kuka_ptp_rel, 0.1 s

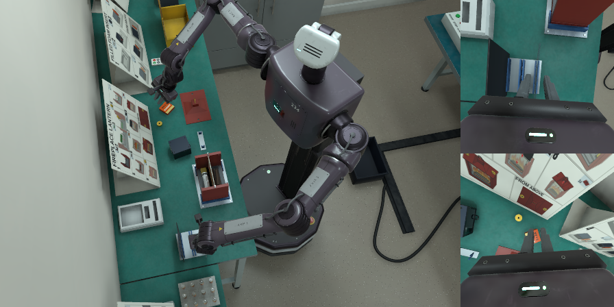R joints 95 100 -124 112 -48 -30 -95, 367 -523 154, 28 -29 -92, 10 -94 33, 13. L joints 79 17 -115 54 -53 30 -160, 553 77 101, -17 -37 -91, -91 41 0, 26. Torso joints 911. Base. Camera 780 498 1748, -28 -35 -89, -80 60 2

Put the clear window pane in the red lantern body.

L: GRIP(0.4)
